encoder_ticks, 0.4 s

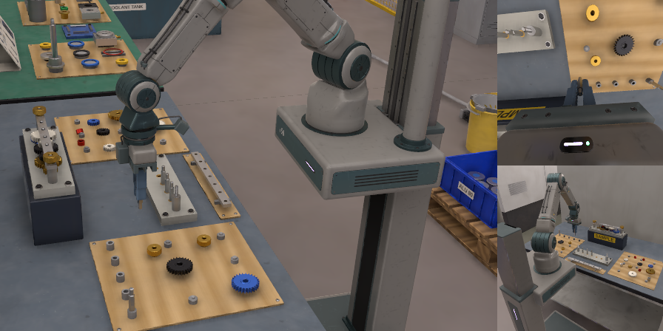R joints -24 42 -5 95 5 43 13, 575 191 130, 0 0 -100, -6 100 0, 9. Torso joints 580. Base. Camera 768 1485 870, -28 -84 -46, -96 29 5
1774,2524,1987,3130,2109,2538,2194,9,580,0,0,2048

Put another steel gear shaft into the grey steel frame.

1889,2452,1990,3280,2104,2463,2078,0,580,0,0,2048
